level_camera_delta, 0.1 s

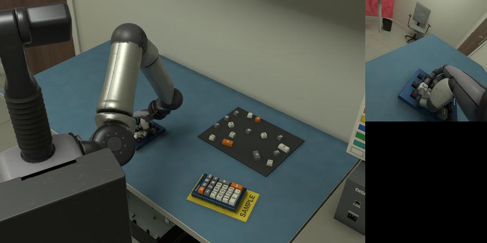R -146 960 1126, -23 94 -25, -73 0 68, 6, tips 15 25 91, 15 50 92, 5 36 58, -8 35 52. Base. Camera 1787, 1 62 78, 100 -1 0

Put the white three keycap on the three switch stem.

R500503500500500500501t500499500i500501500m500500500r500500499 B500500500
